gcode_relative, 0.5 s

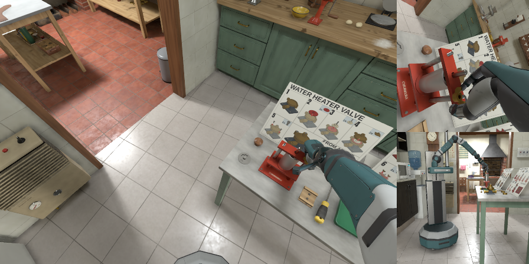R 261 617 1022, 29 2 -96, -6 100 0, 23, tips 15 21 124, 15 73 126, 7 44 74. Base. Head 102 56. Camera -75 242 1648, -12 55 -83, 98 21 0

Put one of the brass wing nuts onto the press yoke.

G91 G1 X0.3 Y0.4 Z-0.1 A0.0 B0.0 C0.0 S10.2
M100 (thumb) 0.3 5.6 0.0
M100 (index) -0.4 -7.3 0.3
